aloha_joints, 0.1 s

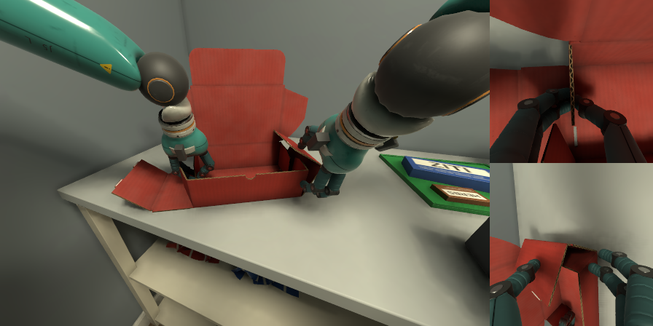R joints 110 50 -124 121 -149 53 121, 502 -134 895, 66 7 -75, -75 -6 -66, 80, tips 0 -56 145, 12 49 147, -12 33 148. L joints 93 44 -101 91 -110 55 -10, 554 125 843, 36 1 -93, 5 -100 1, 0, tips 0 7 144, 12 -7 145, -12 -5 146. Torso joints 483. Base. Head 0 28. Camera 198 0 1067, 88 0 -47, 0 -100 0
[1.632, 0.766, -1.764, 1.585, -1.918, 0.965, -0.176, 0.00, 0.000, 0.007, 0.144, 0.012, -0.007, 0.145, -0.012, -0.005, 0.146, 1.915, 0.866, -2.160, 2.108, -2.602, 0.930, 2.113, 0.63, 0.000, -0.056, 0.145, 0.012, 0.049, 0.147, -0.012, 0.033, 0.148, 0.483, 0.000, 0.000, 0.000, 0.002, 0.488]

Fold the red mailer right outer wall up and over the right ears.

[1.622, 0.760, -1.768, 1.568, -1.909, 0.955, -0.194, 0.00, 0.000, -0.022, 0.125, 0.012, 0.017, 0.132, -0.012, 0.019, 0.131, 1.884, 0.943, -2.128, 2.093, -2.628, 0.801, 1.921, 0.52, 0.000, -0.047, 0.145, 0.012, 0.049, 0.146, -0.012, 0.021, 0.148, 0.482, 0.000, 0.000, 0.000, 0.001, 0.488]
